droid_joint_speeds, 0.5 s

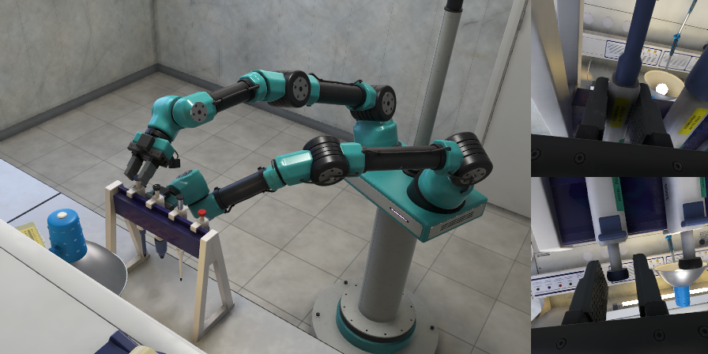R joints -16 67 26 2 37 -26, 961 -31 338, 72 44 -53, -52 85 0, 29. L joints -17 82 46 -134 58 126, 961 -32 201, 92 38 0, -38 92 0, 24. Camera 1315 1055 1118, -46 -68 -57, -84 53 4

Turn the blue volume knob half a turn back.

[0.00, -0.01, 0.03, -0.02, -0.03, 0.02, 1.00, 0.00, 0.00, 0.00, 0.00, 0.00, 0.00, 1.00]
